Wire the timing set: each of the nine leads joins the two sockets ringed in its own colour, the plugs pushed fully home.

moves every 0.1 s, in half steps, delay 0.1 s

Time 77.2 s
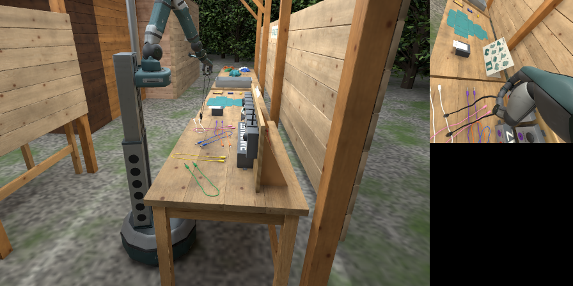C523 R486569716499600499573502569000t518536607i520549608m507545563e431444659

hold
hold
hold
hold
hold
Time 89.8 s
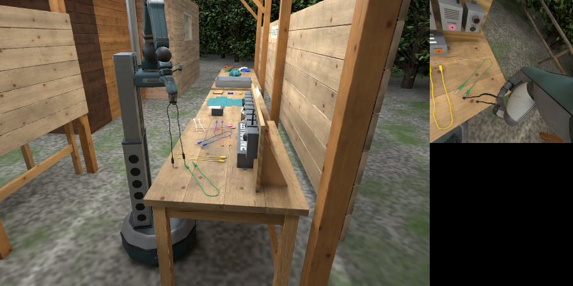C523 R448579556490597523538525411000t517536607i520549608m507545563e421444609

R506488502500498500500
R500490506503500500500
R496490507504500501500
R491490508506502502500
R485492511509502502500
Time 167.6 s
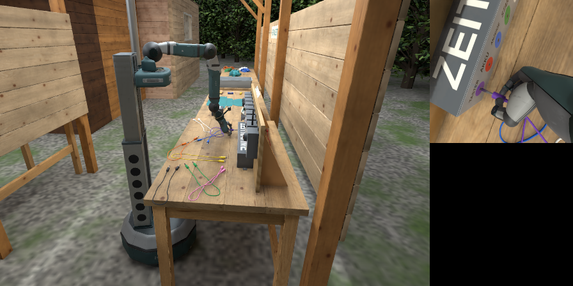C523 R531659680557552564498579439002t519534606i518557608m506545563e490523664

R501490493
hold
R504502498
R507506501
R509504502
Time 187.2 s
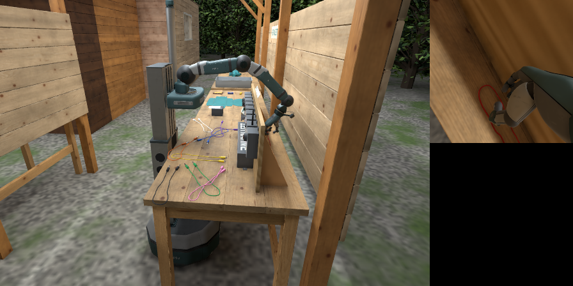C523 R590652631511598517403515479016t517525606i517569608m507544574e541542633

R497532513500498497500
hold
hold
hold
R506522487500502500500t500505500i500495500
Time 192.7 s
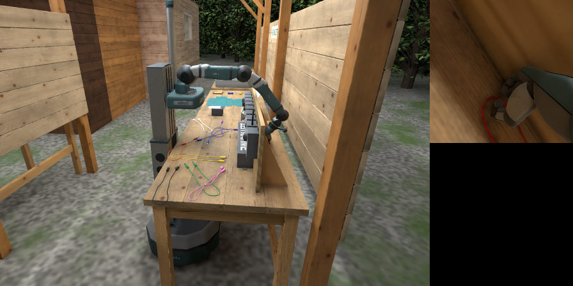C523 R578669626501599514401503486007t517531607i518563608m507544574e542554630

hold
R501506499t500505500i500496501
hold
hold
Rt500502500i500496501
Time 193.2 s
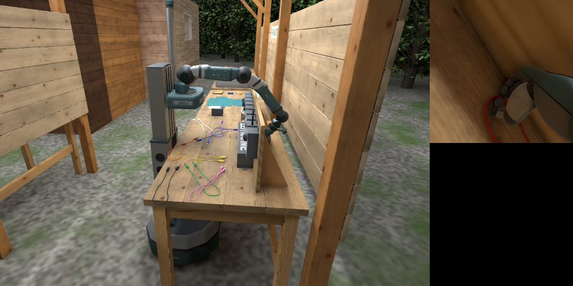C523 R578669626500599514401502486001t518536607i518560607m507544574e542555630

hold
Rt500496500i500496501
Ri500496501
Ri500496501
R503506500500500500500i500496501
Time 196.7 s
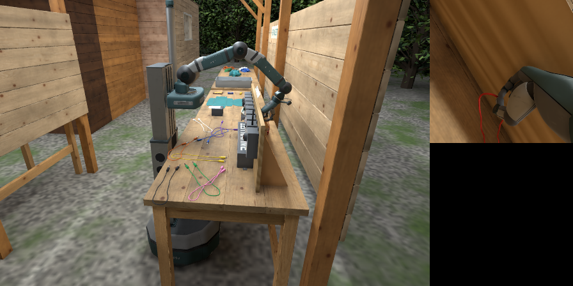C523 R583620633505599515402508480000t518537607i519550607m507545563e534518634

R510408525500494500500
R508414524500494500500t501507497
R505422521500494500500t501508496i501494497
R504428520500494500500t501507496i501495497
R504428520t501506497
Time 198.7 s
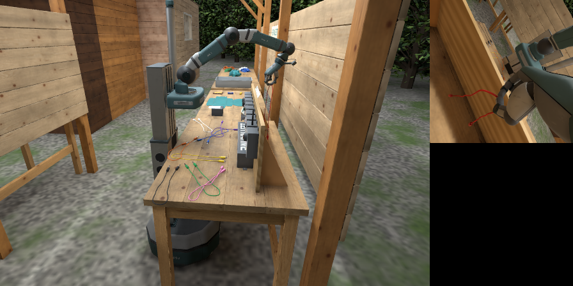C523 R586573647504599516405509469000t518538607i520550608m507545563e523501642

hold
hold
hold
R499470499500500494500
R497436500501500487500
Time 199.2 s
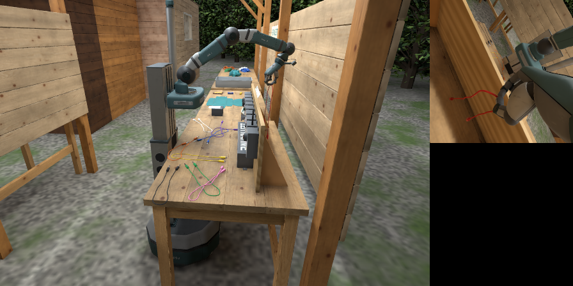C523 R587569647507599516405511469000t518538607i520550608m507545563e522500642

R492406501502500480500
R490394502503498476500
R492388501503498476500
R494386500503500476500
R493384502503500476500
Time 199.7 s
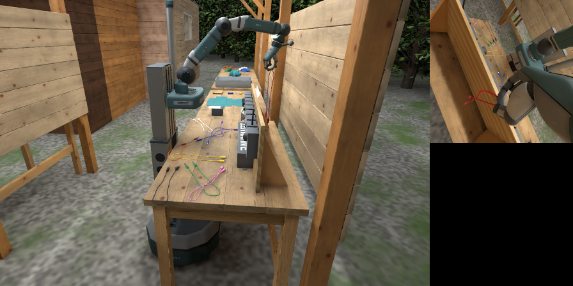C523 R585544648525595518409529469000t518538607i520550608m507545563e508487640

R492384501503500476500
R492386501503500476500
R493392499503500476500
R494410500502498480500
R496430502502498486500
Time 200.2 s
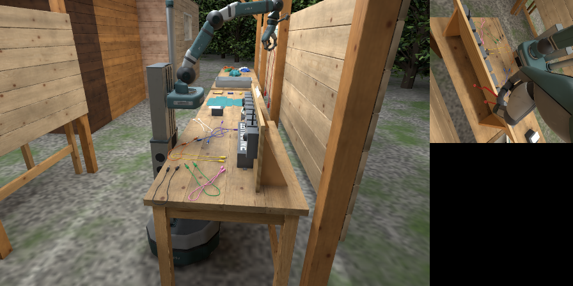C523 R584514648545587521418550470000t518538607i520550608m507545563e498480639

R499462501502500491500
hold
R500500500500500500500
hold
hold
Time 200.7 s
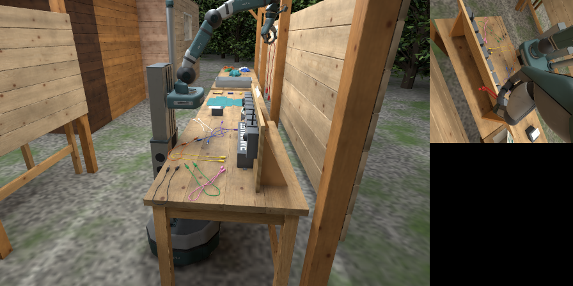C523 R584511648547586521420552470000t518538607i520550608m507545563e497480639

R500496500
R501486499e500484500
R501470499e497466500
R500454500e499454499
R499444499e501456501
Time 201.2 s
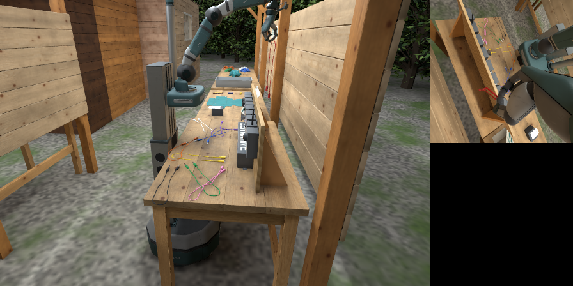C523 R584505648547586521420552470000t518538607i520550608m507545563e497474639

R500446500e503456500
R500452500t501512493i502490493e500454500
R500456500t501509495i501493495e500454500
R500454500t501507496i501494496e500454500
R500452500e500454500
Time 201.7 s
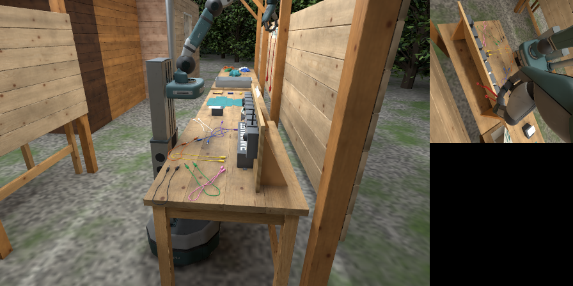C523 R584492648547586521420552470000t518538607i520550608m507545563e498463639

R500456500e497452500
R500466500e493450499
R500482500
hold
hold
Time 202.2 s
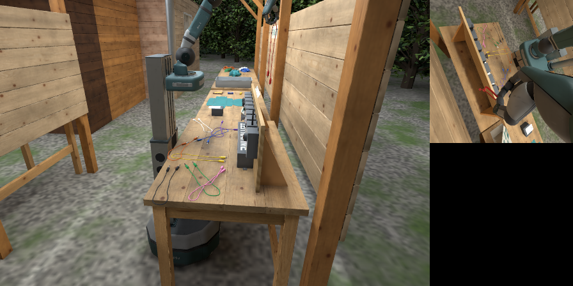C523 R584485648547586521420551470000t517538607i519550608m507545563e497454639

hold
R499498499
hold
B498500500
B489500500
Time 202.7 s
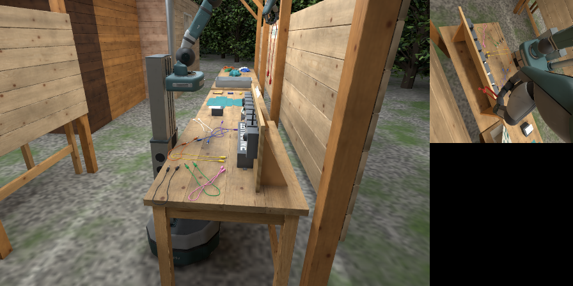C523 R584485648547586521420551470000t517538607i519550608m507545563e497454639

B474500500
B459500500
B447500500
B440500501
B438500501
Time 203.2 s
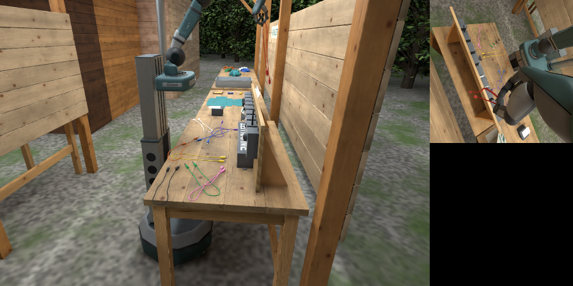C523 R563485650547586521420551470000t517538607i519550608m507545563e476454641

B441500500
B447500500
B458500500
B472500500
hold
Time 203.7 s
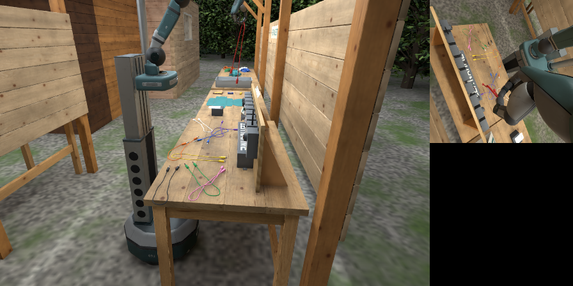C523 R537485653547585521420552470000t517538607i519550608m507545563e451454643

hold
hold
B499500500
hold
R493498502
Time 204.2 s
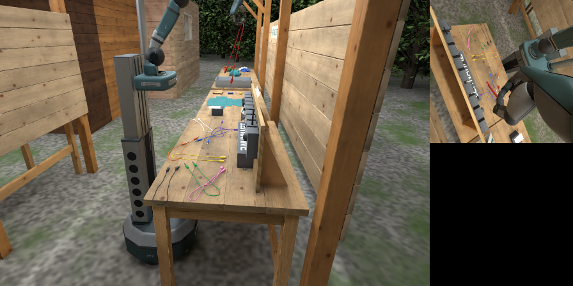C523 R538485652547586521420551470000t517538607i519550608m507545563e451454643

R495504509500498500500
R495510517500496503500
R486510528500494503500
R478512534500492503500
R478516540500490503500
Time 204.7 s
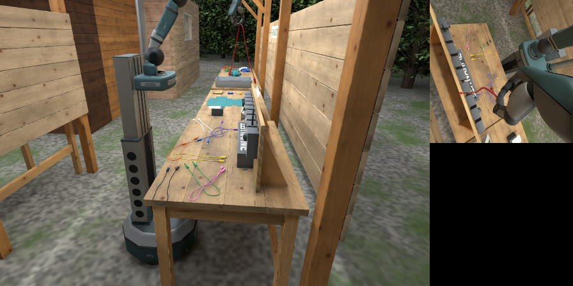C523 R534488659545587523420550466000t517538607i519550608m507545563e448453645

R481520545499488504500
R478524555500484506500
R471528565499482507500
R465534573499482507500
R464540577499480507500
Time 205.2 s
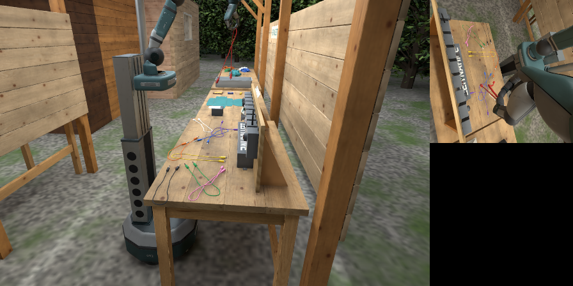C523 R527496676536589528424546454000t517538607i519550608m507545563e445451649

R462546579498478509500t501508495i502493495
R459548579498478509500t501509495i502492495
R459548579496478507500t501511494i502491494
R462550579496478507500t501512493i502490493
R466554577496478507500t502513492i503489492
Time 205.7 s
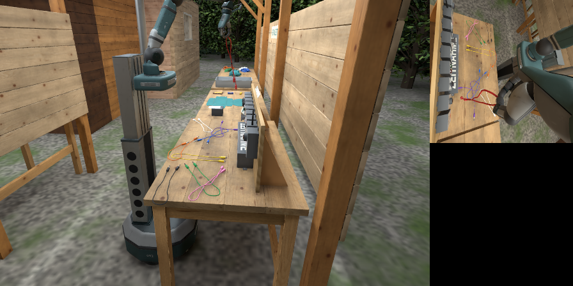C523 R516508697524592531431539438000t518538607i519550608m507545563e443452656

R469560574496478507500
R470562573498480506500
R470564570498480506500
R473564567498482506500
R478566564495484506500
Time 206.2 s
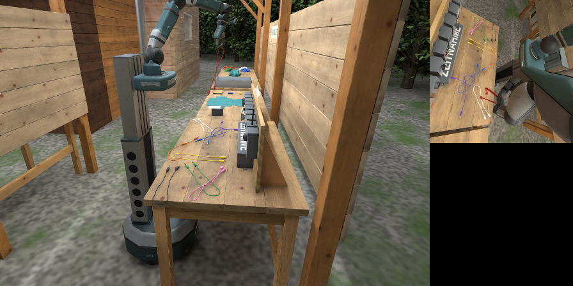C523 R507525716514594531441533426000t517538607i519550608m507545563e445456666

R480568562495486506500t501512493i502490493
R480568562496486504500t501510494i502491494
R480568562496484504500t501507496i501494496m500500499
R478570561496486504500t501508495i501493495
R481572561496486504500t501507496i501494496
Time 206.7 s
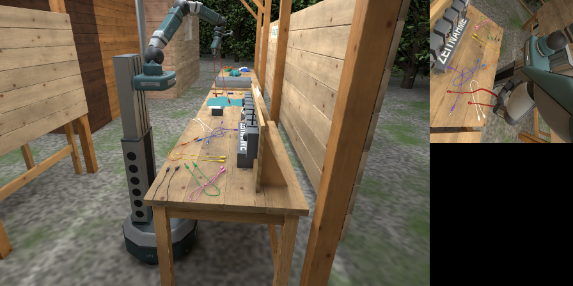C523 R501543733506596527450526418000t518538607i521550608m507545562e449465679

R484572563496488504500
R487570560496488504500
R485566556497490503500t501508496
R486560549497490503500t501509495i502492495m499500501
R486554543497492503500t501507496i501494496
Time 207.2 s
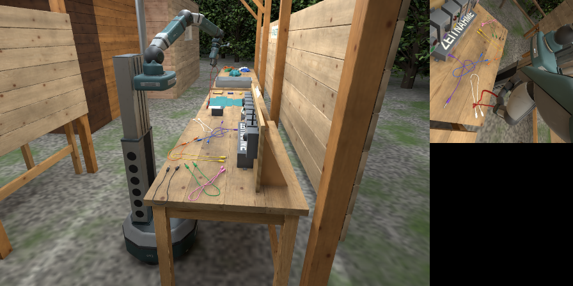C523 R497559747500597524457522413000t517538607i519551608m507545562e453479693

R488548538497492503500
R489542530499494501500
R492534525499496501500
R491528522499496501500
R494522519
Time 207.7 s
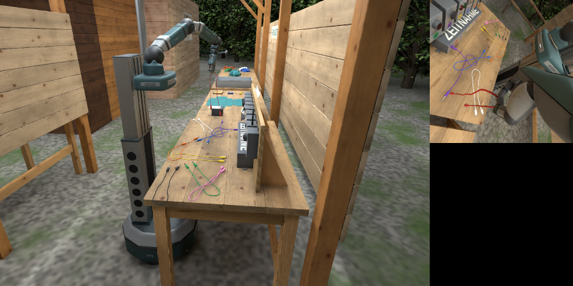C523 R494570755497598521461518410000t517538607i519551608m506545563e454489700

R497518513500498500500
R499510507
hold
hold
hold
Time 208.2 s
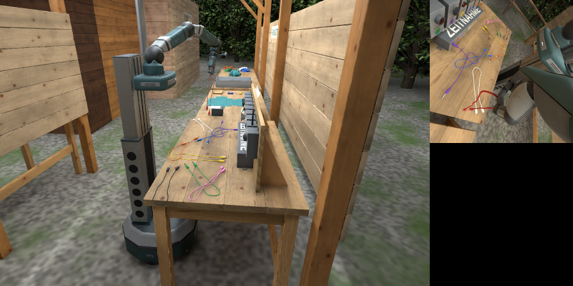C523 R494572757497598521462519409000t517538607i519551608m506545563e454492702

hold
hold
hold
hold
hold
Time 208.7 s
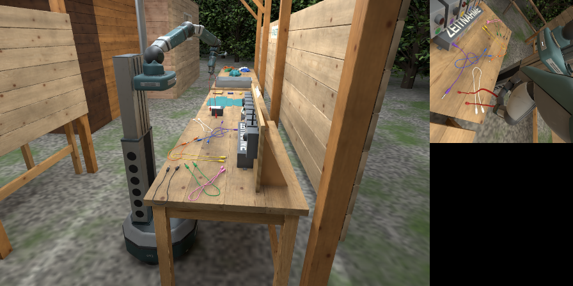C523 R494572757497598521462519410000t518538607i519551608m506545563e454492702

hold
R501514501497500503500
R504528504495500503500
R506538505493500505500
R507536504495500503500
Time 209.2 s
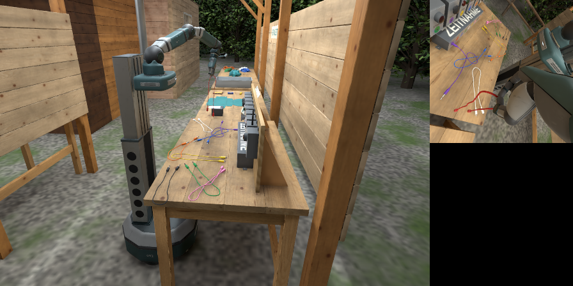C523 R494578758494598518461514409000t518538607i519551608m506545563e456498704

R506536502495500503500
R507536501495500503500
R507538498495502503500
R508540491
R506542476497504503500
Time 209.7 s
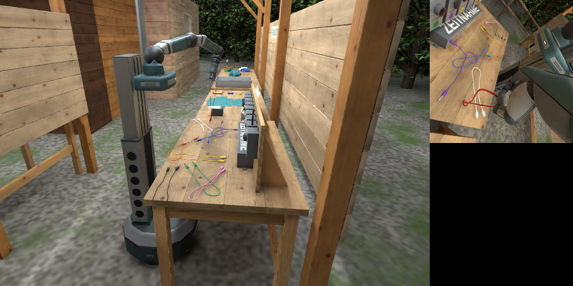C523 R496586757492599514460510409000t518538607i519551608m506545563e458510706

R506546460499504501500
R507546450499506501500
R505544446500508500500t501508496i501493496
R502544443500508500500t501509495i502492495
R498544442500508500500t501508496i501493496
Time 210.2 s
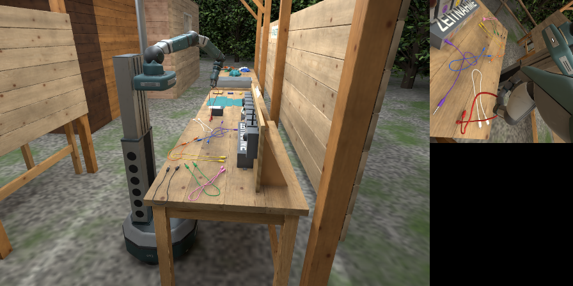C523 R497598745492599514455509411000t517538607i519551608m506545563e461504702

R496550438500508500500t501507496i501494496
R493554435500508500500t501508495i501493495
R489558434500508500500t501509495i502492495
R488556436500508500500t501511494i501491494
R485558436500508500500t500512493i500490493
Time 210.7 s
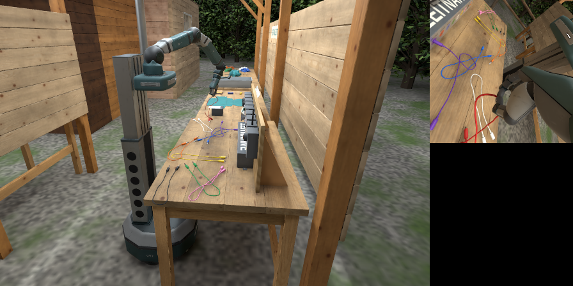C523 R495614727493599515448509415000t517538607i519550608m506545563e465500697

R481560437499508501500t502513492i503489492
R474560439499508501500t501512493i502490493
R470558441500506500500t501511494i502491494
R465556443500506500500t501509495i502492495
R463556443t501511494i502491494
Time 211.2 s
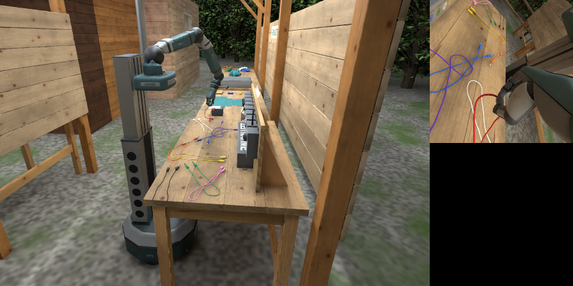C523 R489628712493599514444508418000t517538607i519550608m506545563e468501694

R464558444500504500500t501509495i502492495
R464560447500504500500t501507496i501494496
R463560448500506500500
R463560448
R466554454500504500500
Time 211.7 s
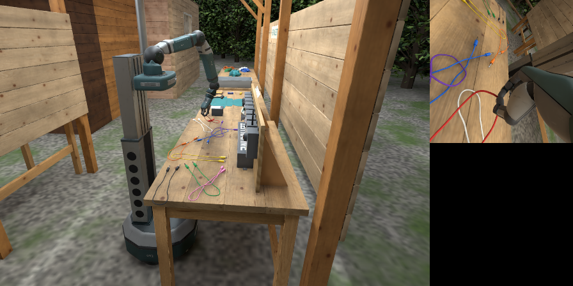C523 R480643698494599515441508420000t517538607i519551608m506545563e472507693

R468546461t501508495i502493495
R468542466500502500500t501507496i501494496
R468542469
R468542469500502500500
R470542471
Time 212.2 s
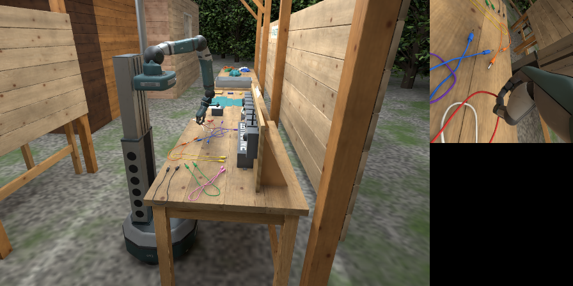C523 R472655689494599515439508421000t517538607i519551608m506545563e474514693

R470542471
R470544471500502500500
R471542472
R476538476
R493524493
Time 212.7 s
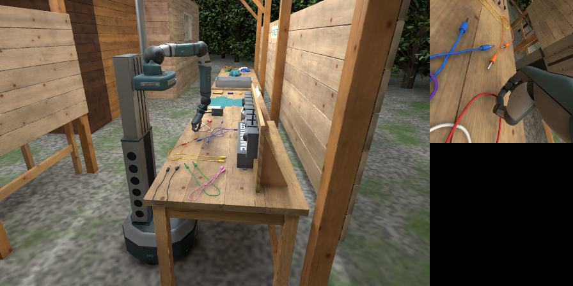C523 R464666682494599515438508422000t517538607i519551608m506545563e475523693

R512510511
R514502515t500503498i500500498m500500502
Rt500495499i499510499m500500504
Rt500489501i498516500m500499509
Rt500488500i498515501m500499505
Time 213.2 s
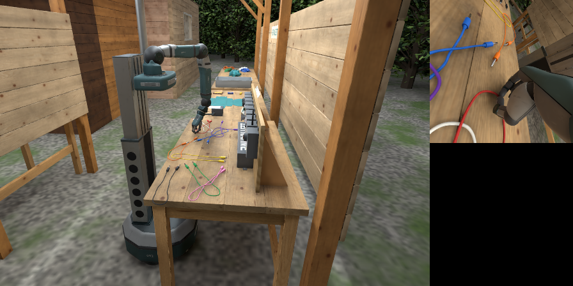C523 R466667684494599515438508422007t517531607i518563608m506544570e475525694

Rm500500503
Rm500500504
hold
hold
hold
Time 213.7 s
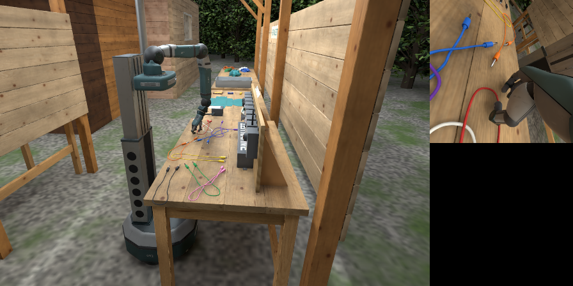C523 R466667684494599515438508422015t518526606i517568608m506544574e475525694

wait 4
R503478505
R509456511
R509436511
R506430505500500500500
R501430501
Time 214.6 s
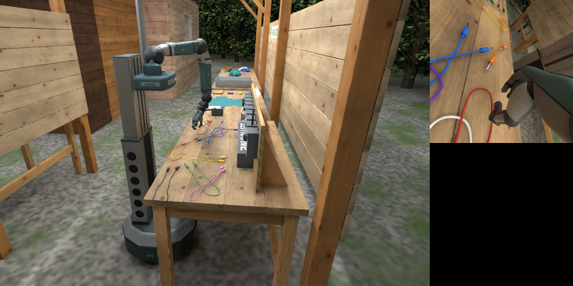C523 R468654686495599515438508422015t518526606i517568608m506544574e474514693

R500440500
R500464500
R500486500
hold
hold
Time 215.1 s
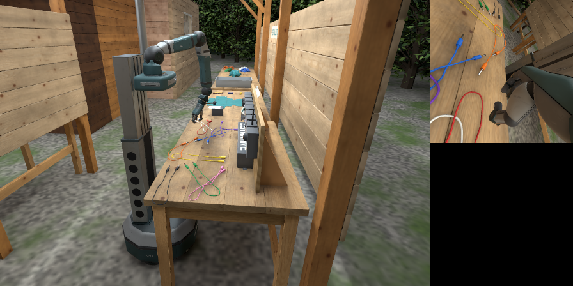C523 R468647686495599515439508422015t518526606i517568608m506544574e473506692

R507504517515480498500t500501500i500499500
R515508535534460495500t500503499i501497498m500500499
R521512551545442492500t500501500i500499500m500500501
R525514559549432487500t500503499i500497499m500500499
R529514566548426482500t500499501i500500501m500500501
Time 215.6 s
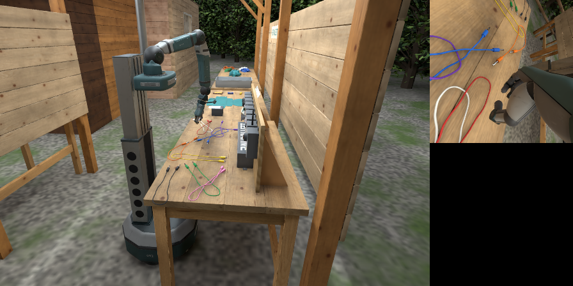C523 R472650698488590542478539410011t518528606i517566607m506544574e471504693

R529514566545422479500
R531514568541420475500
R531514568537420471500
R531512568532420467500
R528512568529420461500
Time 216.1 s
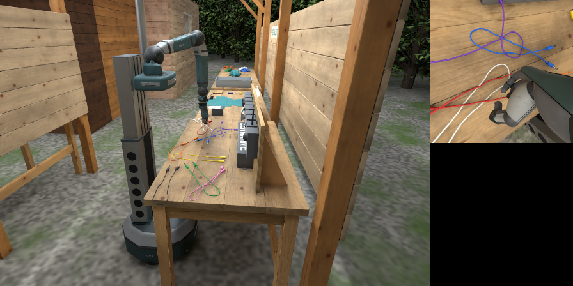C523 R479653716472578555549561438013t517527607i518567608m506543575e470506695

R528512571524422457500
R527512569521422455500
R527512569517424451500
R525512571512424447500
R524510572509428444500
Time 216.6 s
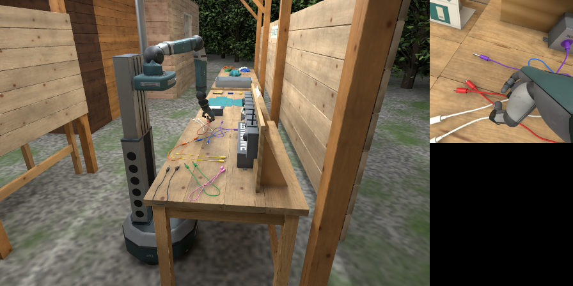C523 R486656732469583547592539491013t518527607i518567608m506543575e468515700

R521510570508432443500
R518508558504444447500
R513508546503458457500
R507504525503476473500
R502502510
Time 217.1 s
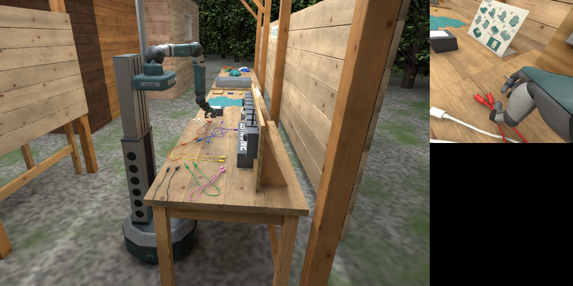C523 R490658745485591539594501534013t518527607i518567608m506543575e466524703

hold
hold
R490514518496492499500
R482530535490482496500
R477538544488478495500
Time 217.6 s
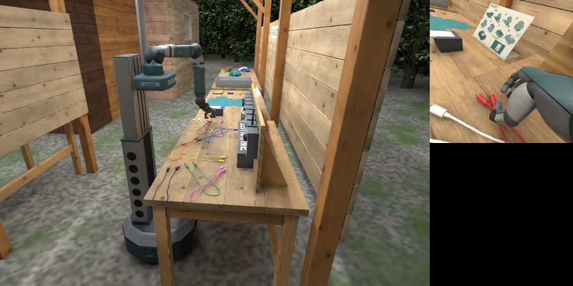C523 R489661748484592536591500541013t518527607i518567608m506544575e464527705

R478538540490482496500
R486534525494488498500
R495530509
R497520500
hold
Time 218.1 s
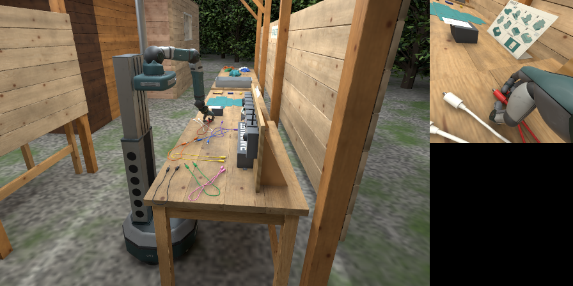C523 R486669754484594530587500549013t518527607i518567608m506543574e461534707

Rt500505500i500495500
hold
Ri500495500m500500501
Rt500502500i501494500
hold
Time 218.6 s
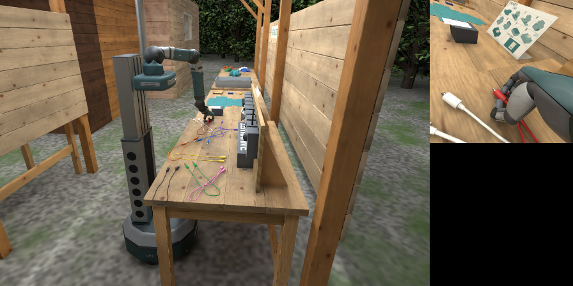C523 R486669754484594530587499549005t518531607i518560609m506543573e461534707

Rt500498499i500499499
Rt500501498i500498498m500500499
Rt501504497i501496497m500500497
Rm500500497
Rt501505498i501495498m500500497
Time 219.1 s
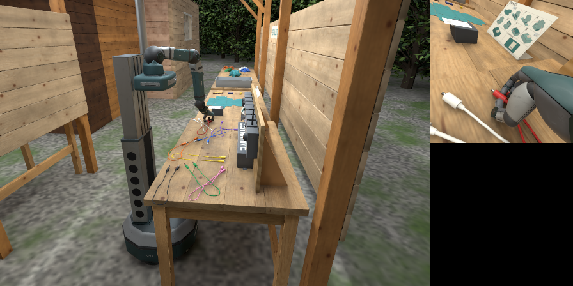C523 R486669754484594530587500549003t518533605i519559607m506543571e461534707

Rt500504499m500500497
Ri501494498m500500497
Rm500500497
R497502500501502501500m500500497
R499504499510512506500m500500497
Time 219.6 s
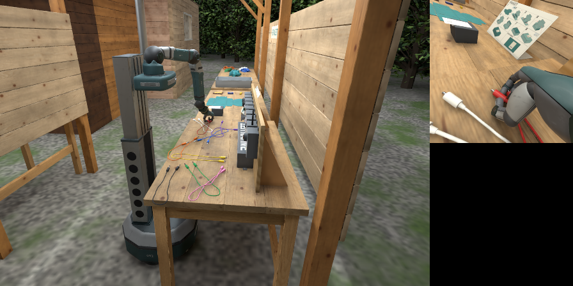C523 R486669754483594530587500549002t518534605i519559608m506544566e461534707

R499504499520524510500t500502500i501495498
R497504497526526513500i500495498m500501498
R497504497525524511500
R497506497517516507500t500502499i500496497
hold
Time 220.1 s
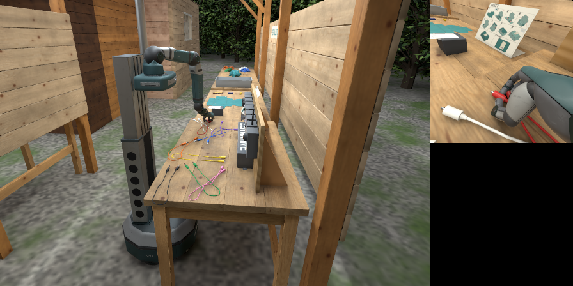C523 R486668754484585550595499532003t518533606i518559608m506545563e461538706

hold
hold
R500500500500500500500
hold
hold
